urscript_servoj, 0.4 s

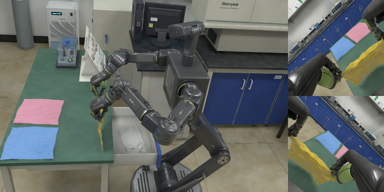R joints 83 14 -66 102 52 -102 67, 490 24 1030, -1 1 -100, 99 14 -1, 0, tips 15 35 124, 25 45 124, 6 45 124, -10 43 56, -22 42 51. L joints 96 59 -80 117 70 -78 52, 490 220 1029, 1 0 -100, -99 12 -1, 0, tips 18 -34 123, 25 -46 124, 5 -40 122, -10 -43 56, -22 -42 51. Torso joints 382. Base. Camera 494 1369 1918, -16 -82 -55, -99 13 9
servoj([1.4524, 0.2359, -1.1463, 1.7738, 0.8996, -1.7742, 1.1664]) # right
rq_move(255) # right
set_thumb([0.015, 0.035, 0.124]) # right
set_index([0.025, 0.045, 0.124]) # right
set_middle([0.006, 0.045, 0.124]) # right
set_ring([-0.010, 0.043, 0.056]) # right
set_little([-0.022, 0.042, 0.051]) # right
servoj([1.6717, 1.0296, -1.4011, 2.0374, 1.2195, -1.3630, 0.9116]) # left
rq_move(255) # left
set_thumb([0.018, -0.034, 0.123]) # left
set_index([0.025, -0.046, 0.124]) # left
set_middle([0.005, -0.040, 0.122]) # left
set_ring([-0.010, -0.043, 0.056]) # left
set_little([-0.022, -0.042, 0.051]) # left
set_torso([0.382])
set_base([0.000, 0.000, 0.0000])

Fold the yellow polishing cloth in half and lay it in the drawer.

servoj([1.4586, 0.2370, -1.1385, 1.7755, 0.9070, -1.7828, 1.1637]) # right
set_thumb([0.018, 0.064, 0.111]) # right
set_index([0.019, 0.034, 0.119]) # right
set_middle([0.004, 0.033, 0.117]) # right
servoj([1.6781, 1.0245, -1.3958, 2.0358, 1.2275, -1.3731, 0.9120]) # left
set_thumb([0.018, -0.058, 0.113]) # left
set_index([0.019, -0.034, 0.119]) # left
set_middle([0.004, -0.034, 0.118]) # left
set_ring([-0.010, -0.042, 0.056]) # left
set_little([-0.021, -0.041, 0.052]) # left
set_base([0.000, 0.000, -0.0003])
